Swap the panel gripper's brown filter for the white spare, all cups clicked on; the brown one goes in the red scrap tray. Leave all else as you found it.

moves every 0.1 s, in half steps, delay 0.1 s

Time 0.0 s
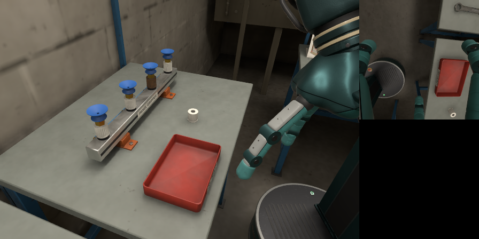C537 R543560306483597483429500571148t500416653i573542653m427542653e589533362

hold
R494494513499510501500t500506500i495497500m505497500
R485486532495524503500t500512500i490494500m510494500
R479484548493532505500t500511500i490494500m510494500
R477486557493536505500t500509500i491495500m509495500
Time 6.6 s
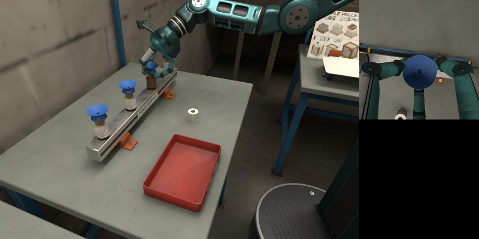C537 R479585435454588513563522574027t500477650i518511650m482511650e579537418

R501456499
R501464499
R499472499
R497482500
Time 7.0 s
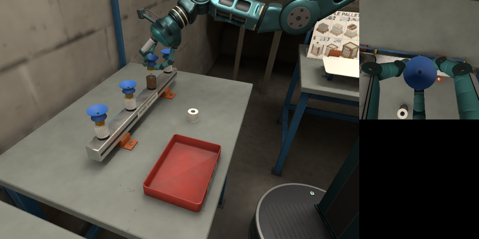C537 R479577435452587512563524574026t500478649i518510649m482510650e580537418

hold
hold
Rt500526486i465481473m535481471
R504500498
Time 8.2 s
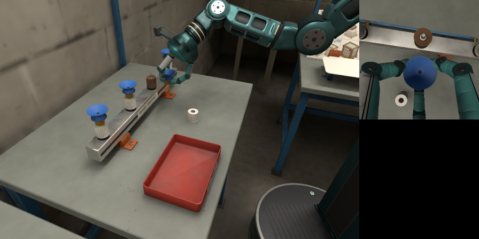C537 R495594429458589514564518575026t500478649i518510649m482510650e594551412

R521582492502498494500i465482473m536481470
R511566496501500496500i465482473m536481470
R504550498i465482473m536481470
R500534500t500519491i472486482m529485480
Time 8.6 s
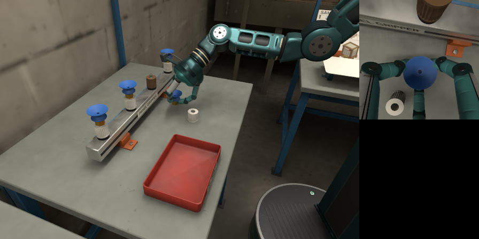C537 R499610427461591515564515576026t500478649i518510649m482510650e595552411

R499518501t500507498i489495496m511494495
Rt500499500i500500501m499500500
Rt500499500i501500500
Rt500499500i501501500m498501500
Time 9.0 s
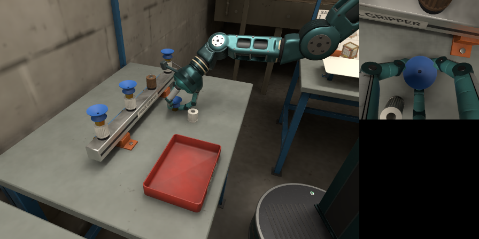C537 R499613427461591515564515576030t500476650i519511651m481511651e594551411

Rt500499500m498501500
Rt500499499i501500499
Rt500499499
hold
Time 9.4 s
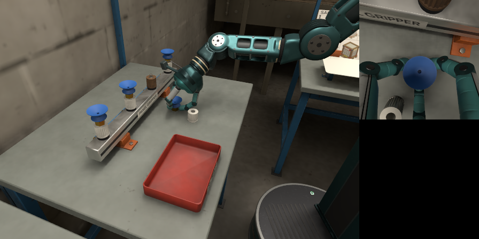C537 R499613427461591515564515576034t500474649i521512650m479512651e594551411

hold
Rt500498501i503502501m497501500
R500496500t500492502i510506502m492505501
R500494500t500495502i507504502m493504501
R500492500t500491502i509505502m491505501
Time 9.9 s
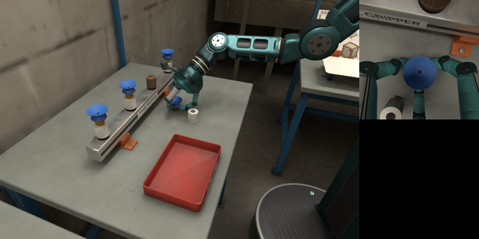C537 R499613427461591515564515576044t500469651i526515651m475515651e595551411

R500492500m493504501
R500494500t500494501i505503501
hold
hold
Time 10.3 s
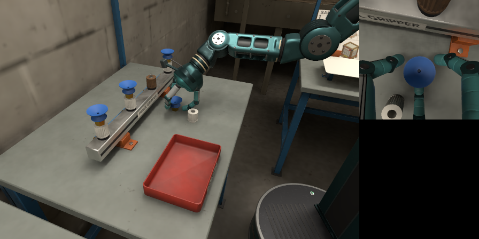C537 R499612427461591515564515576061t500461652i533519653m467519652e595551411

hold
R505476497i499500500
R508450497t500504499i495497498m505497499
R499428501500500506500t500501500i499499500m501500500
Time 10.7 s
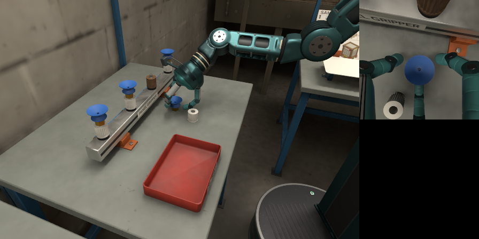C537 R500607427461591515564515576060t500462652i533519652m467519652e596553410

R483416507498500511500t500503499i496498499m504498499
R466414515497502516500t500499501i502501501m498501501
R449422522498502517500
R434436527498500517500
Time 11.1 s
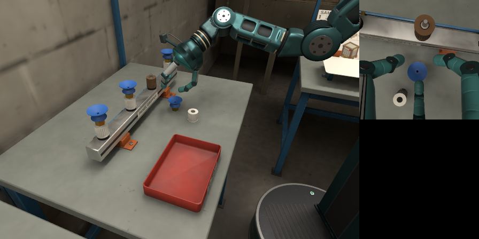C537 R493589430452586514562522575058t500463652i532518652m468518652e594551412

R428454527498500517500
R443498519498500511500
R464540511t500503500i497498500m503498500
R482550505500500503500t500506500i495497500m505497500
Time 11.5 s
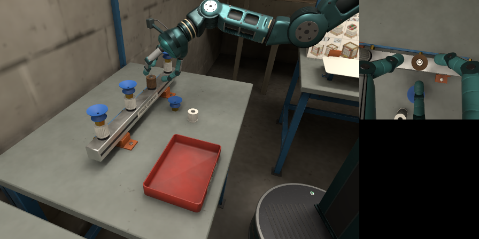C537 R482586434445583513560528575059t500462653i533519653m467519653e587544416

R489538504
R496522502t500506500i495497500m505497500
Rt500501500i499499500m502499500
Rt500505498i494497498m506497498
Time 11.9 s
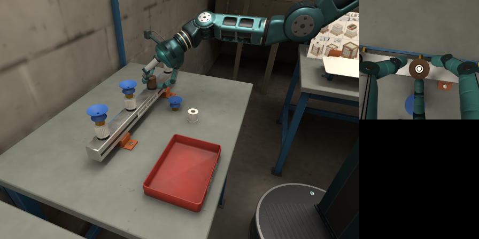C537 R480593434445582513560528575046t500469653i527516653m473516653e584541417

Rt500503500i498499500m502499500
Rt500505500i496498500m504498500
Ri497498501m503498501
Rt500505500i496498500m504498500
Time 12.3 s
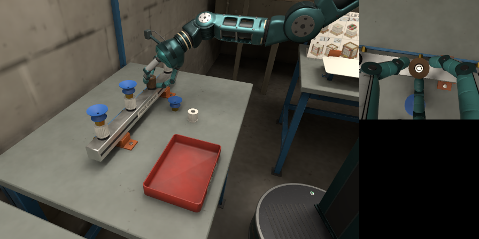C537 R480593434444582513560528575038t500474652i524514652m476514653e584541417

Ri496498500m501500500
Rt500503499i496498498m504497498
Rt500505497i492496496m509495496
hold
Ri493496497
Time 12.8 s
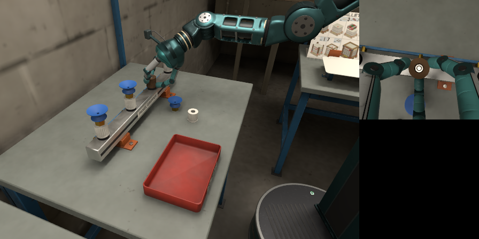C537 R480593434445582513560528575034t500475652i521512652m478513652e584542417

hold
hold
R499476499
R500452497
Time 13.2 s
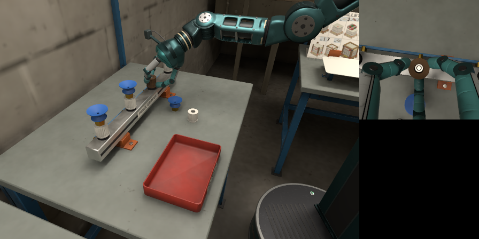C537 R480591434445582513560528575033t500475652i521512652m479512652e584542417

R502430486500498500500
R508428467501494499500t500507498i492495497m508495497
R520454435501488496500t500507498i491495497m509495497
R530488406501480493500t500507498
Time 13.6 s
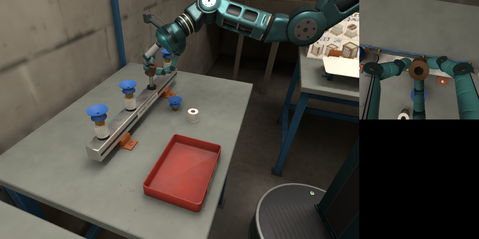C537 R481579430445582512558528577030t500476651i520512651m481511651e585543415

R536510393501476493500i491495496m507496497
R534514392501472493500t500507497
R534520394501470490500t500506498i493495497m505497498
R533520396501470490500i492495496m506496497
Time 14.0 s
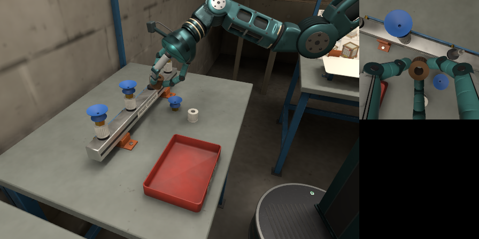C537 R489581405449586502542523587030t500477652i520512652m481511652e590549406

R534524394501468490500t500504498i495496498m503497498
R534526394502468491500i495496498
R533528396501470493500i496496498
R535530397499470492500i495496498
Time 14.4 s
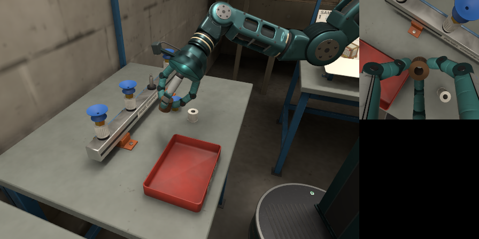C537 R496587382455589493523520595030t500476651i520512652m481511651e592551399

R533532399501472490500i495496498m503497499
R532536400501474493500i495495498m503497499
R529540413500478494500i495495498m503497499
R523542432500484494500i495495498m504497499
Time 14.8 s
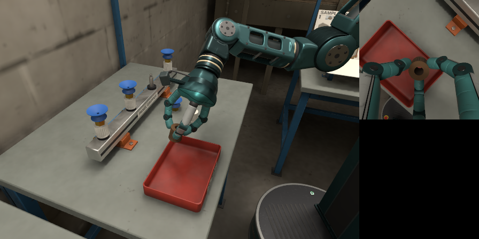C537 R503594363461591486508518598030t500476651i520512652m480511652e592551394

R512526462500492497500i495495497m504496498
Ri495495497m504497498
R500500500i496495497m503497498
Ri496495498m503497499
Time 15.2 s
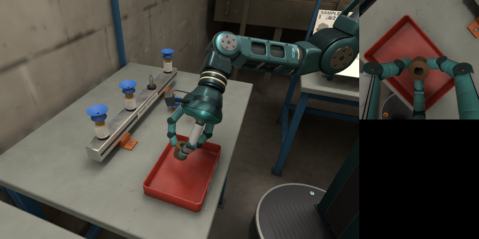C537 R505598356463592484503518598030t500476651i520512651m481511652e592551390

R500502503500500497500i496495498m503497499
R502516510501502487500i496495498m503497499
R503534518501502477500i496495498m503497498
R501544517504502474500i496495498m503497498
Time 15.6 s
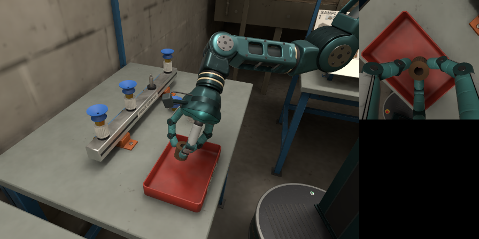C537 R506602358471595485505517598030t500476651i520512651m481511652e589549391

R501546511504502477500t500505499i495494498m504496498
R502538504502502486500t500506498i494493497m505496498
R503530500t500505498i495495497m504497498
R501516499t500501499i498498499m501499499
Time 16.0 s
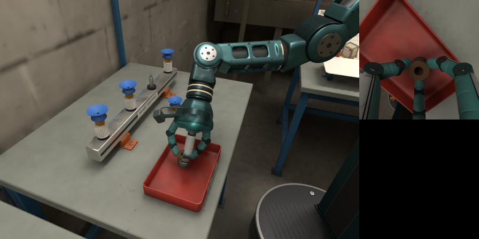C537 R506610360482597487508515599030t500477652i520512651m481511652e583544391

Rt500499500i501500500m499500500
Rt500499500i501501500m499501500
Rt500498500i502501500m498501500
Rt500497500i502501500m498501500
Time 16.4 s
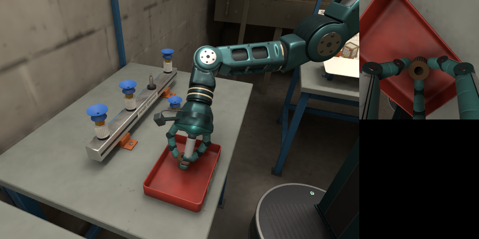C537 R506611360482597487508515599034t500475652i522513652m479512652e583544391

Rt500494500i505503500m494504500
Rt500494501i505503501m493504501
Ri505503501
Rt500497501
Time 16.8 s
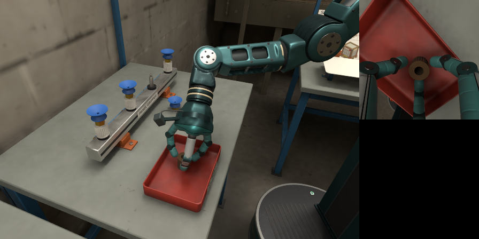C537 R506611360482597487508515599047t500468652i527516652m473516652e583544391

hold
Rt500499500
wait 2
R502470504t500497500i503502500m497502500
R507444514500504500500
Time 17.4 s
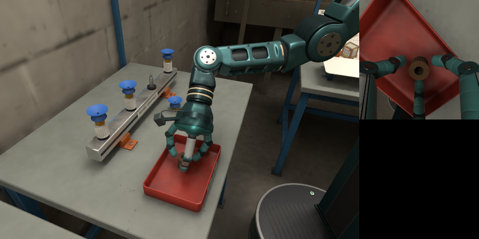C537 R506609360482597487508515599051t500466653i529517653m471517652e583544391

R514440547502514504500
R524452582501524508500
R525466602501530511500
R525478608502536513500
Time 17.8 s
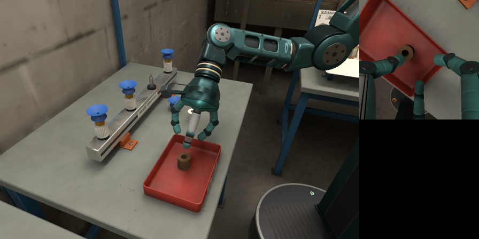C537 R510598374474596490522516596056t500464653i531518653m469518652e594553396

R524488606501538514500
R522494605501538514500
R522498608502536513500
R522504605502534513500
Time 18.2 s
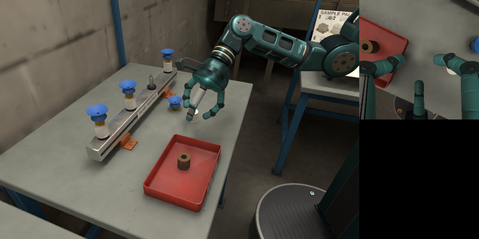C537 R514596394464593498543518589056t500464653i531518653m469518652e605558400

R518516588502526510500
R514524566502518507500
R506520535502510504500
R502508513
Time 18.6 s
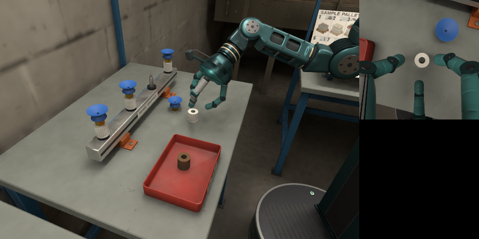C537 R518599411459591505556521580056t500464653i531518653m469518652e613561403

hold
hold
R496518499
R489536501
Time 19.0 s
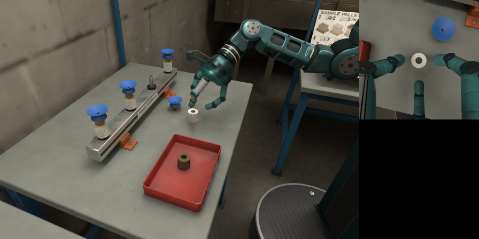C537 R517601412458591506556521580056t500464653i531518653m469518652e614561403

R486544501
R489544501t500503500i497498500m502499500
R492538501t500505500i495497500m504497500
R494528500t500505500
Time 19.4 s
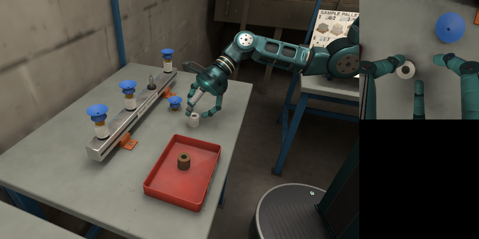C537 R515610412459591506556521580051t500467653i529517653m470517652e612561404

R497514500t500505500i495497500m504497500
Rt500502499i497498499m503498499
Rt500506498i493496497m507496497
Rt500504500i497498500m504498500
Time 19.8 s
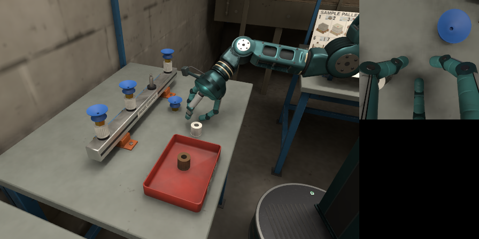C537 R514612412458591506556521580042t500471652i525514652m475515652e612561404

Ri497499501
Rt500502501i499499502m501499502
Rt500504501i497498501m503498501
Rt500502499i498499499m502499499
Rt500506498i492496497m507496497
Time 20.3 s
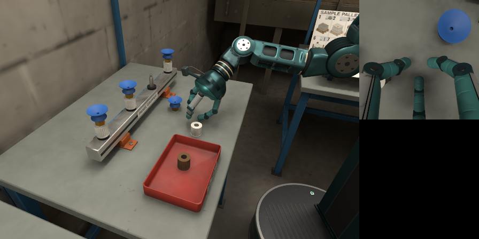C537 R515612412458591506556521580032t500476653i521512653m479512653e612561404

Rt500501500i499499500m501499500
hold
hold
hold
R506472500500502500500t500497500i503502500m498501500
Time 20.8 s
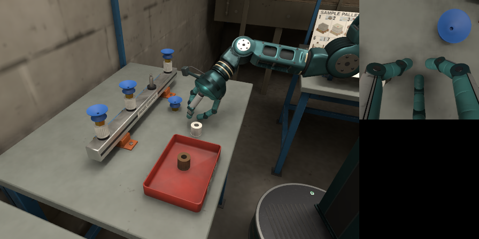C537 R515612412458591506556521580027t500478652i518511653m481511652e612561404

R511446494500504500500t500492500i508504500m493504500
R514436472501516499500t500487500i512507500m488507500
R515442447501530499500t500489500
R513456431500538500500
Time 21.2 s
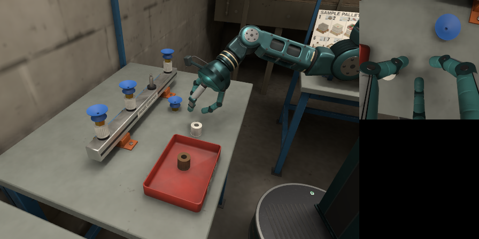C537 R517602409460591509563520575046t500468653i527515653m473515652e614562402

R510474426500538500500
R506500433499532501500
R504518447499526501500
R502518470500516500500
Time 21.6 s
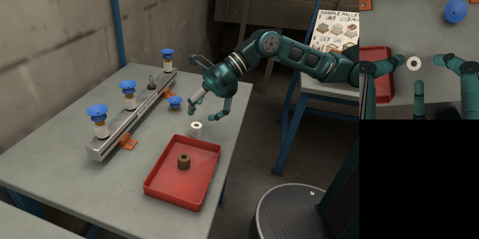C537 R519599394463591520581521556055t500464653i531518653m469518653e619563395

hold
R500502500
hold
R500504500
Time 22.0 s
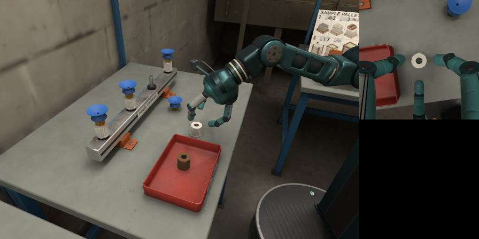C537 R519600392463591521582521553055t500464653i531518653m469518653e619563394

R496518502
R492536503
R489544506
R489544506t500503500i497498500m502499500
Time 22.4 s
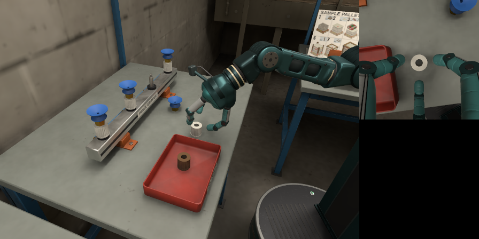C537 R517606393464591521582520553055t500464653i531518653m469518653e619563394

R493538505t500505500i495497500m504497500
R496530502t500505500
R499516501t500505500i496498500m504497500
Rt500502499i497499499m502499499
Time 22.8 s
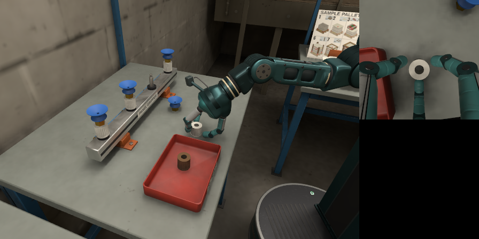C537 R516612394464591521582521553045t500470652i526515653m473516652e618563394

Rt500505499i493496498m507496498
Rt500504500i497498500m504498500
Ri497498501
Rt500503501i498499501m502499501
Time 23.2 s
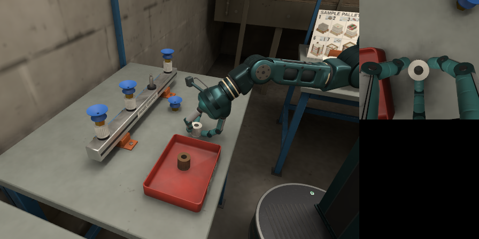C537 R516612394463591521582521553035t500474652i522513652m477513652e618563394

Rt500504500i497498500m503498500
Rt500501499i498499499m502499499
Rt500504498i494496497m505497498
Rt500507497i490494495m509495496
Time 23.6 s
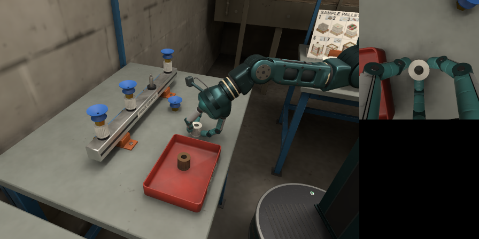C537 R516612394463591521582521553033t500475652i521512652m478513652e618563394

Rt500508497i489494495m510494495
hold
Ri491495496
Rm509495496
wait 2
R496474504
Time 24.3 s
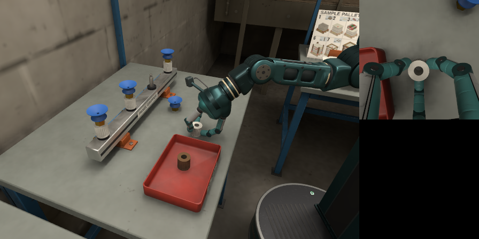C537 R516612394463591521582521553031t500476652i520511652m479512651e618563394

R488446511
R472430529499502499500
R456428547497504497500m507496497
R443430562499504499500
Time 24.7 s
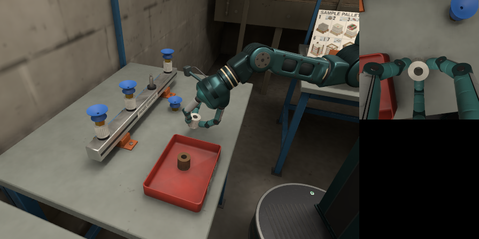C537 R512601398464591521582521553030t500476652i519511651m480511651e612561396

R438436568499504499500
R436442569499504499500
R435446571499504499500
R435450573500504497500
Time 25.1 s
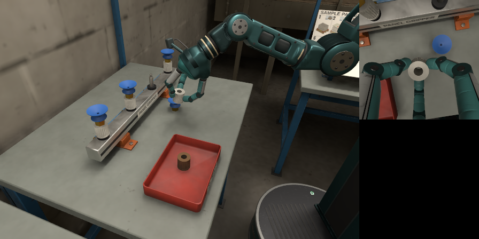C537 R501590410465592520584521550030t500476652i519511651m480511651e600556400

R435454573497504497500
R434460572499504499500
R436468569499504499500t500508497i492494497
R448484556i492494497
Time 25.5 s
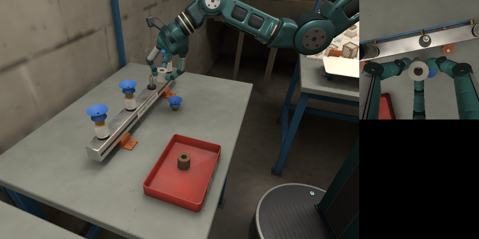C537 R488580426468593520586519548030t500476652i519511651m480511651e584544408

R466498542i492494497m506495498
R483504522i492493496m506495498
Ri492493496m507495497
Ri492493496m507495497
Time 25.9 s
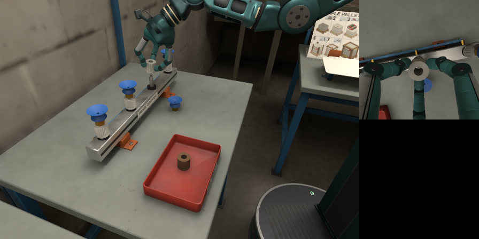C537 R479579435469593520586519547030t500476652i519511652m480511651e576535414

Ri492493496m507495497
Ri492493496m507495497
Ri492493496m507495497
R499502499499500499500i492493496m506495497
R499504499497500495500i492493496m506495497
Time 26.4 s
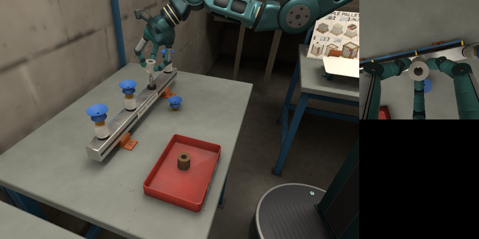C537 R479579435468593520586519547030t500476652i519511652m480511651e576535414

R497504500495500490500i492493496m506495497
R497506500494500489500i492493496m506495497
R497504500494500489500i493493496m506495497
R499504499494500489500i493493496m506495497
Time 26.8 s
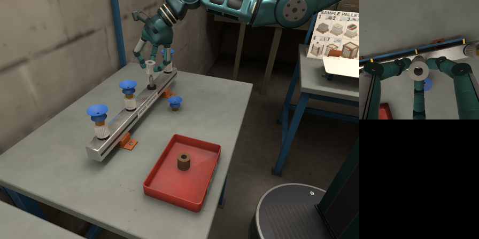C537 R479580435474595517587516546030t500476652i519511652m480511651e573531415

R500508500494500492500i493493496m506494497
R500518500i493493496m506494497
R500524500i493492496m506494497
R500526500i493492496m506494497
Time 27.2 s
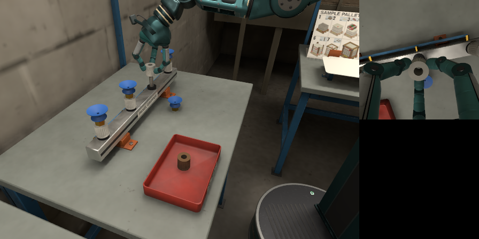C537 R479582435479597513588513545030t500476652i519511652m480511651e570526416

R500530500i493492496m506494497
R500538500i493492496m506494497
R500536500i493492496m506494497
R500528500i493492496m506494497
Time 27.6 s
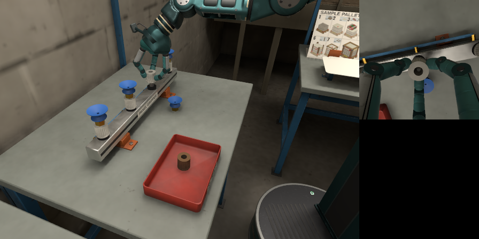C537 R479590435479597513588513545030t500476652i519511652m480511651e569523417

R500516500t500504498i497496498m503497498
R500508500t500499500i499500500m501500500
Ri501500500m499500500
Rt500498500i501501500m498501500
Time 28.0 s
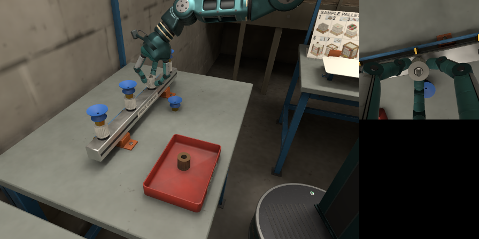C537 R479593435479597513588513546031t500475652i520512652m480512651e568522417

Rt500498500i502501500m498501500
Rt500497500i502501500m497502500
Rt500494500i507504500m494503500
Rt500494500m494503500
